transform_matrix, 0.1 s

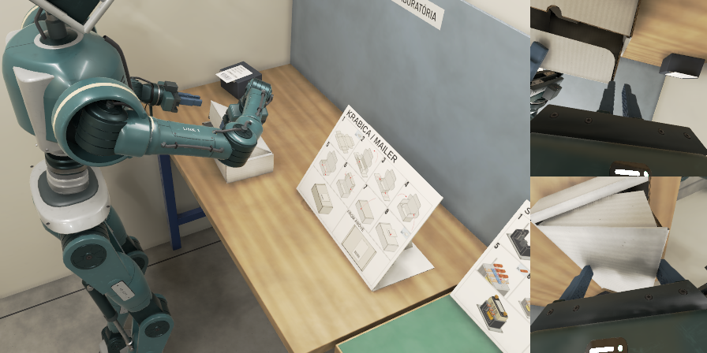R 482 96 119, -12 43 -89, -98 8 17, 97. L 409 251 159, 93 -9 -36, 8 100 -3, 14. Base. Camera -72 -1196 1136, 34 68 -65, 90 -44 1
right matrix: -0.143 -0.983 -0.117 0.482 -0.898 0.079 0.433 0.096 -0.416 0.167 -0.894 0.119; gripper: 0.097
left matrix: -0.360 0.085 0.929 0.409 0.004 0.996 -0.090 0.251 -0.933 -0.029 -0.359 0.159; gripper: 0.014
base: 0.000 0.000 0.000

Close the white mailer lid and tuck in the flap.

right matrix: -0.090 -0.996 0.001 0.478 -0.904 0.082 0.420 0.095 -0.419 0.037 -0.907 0.101; gripper: 0.096
left matrix: -0.498 0.106 0.861 0.432 0.020 0.994 -0.111 0.227 -0.867 -0.038 -0.497 0.163
